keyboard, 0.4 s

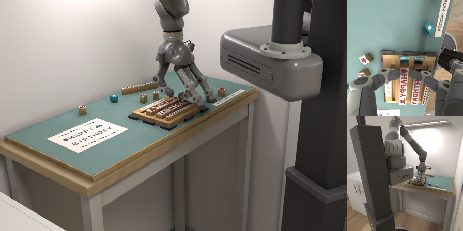R 1 474 1266, 3 100 -3, 79 -4 -62, 19, tips 0 -23 158, 30 113 166, 0 20 160, -30 113 166. Base. Camera 1387, -1 39 92, 100 1 0

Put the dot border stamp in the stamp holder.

> a6 r28 w8 i1 q4 l1 z43 thumb 0 -23 14 index 0 6 -4 middle 0 25 16 ring 0 5 -5
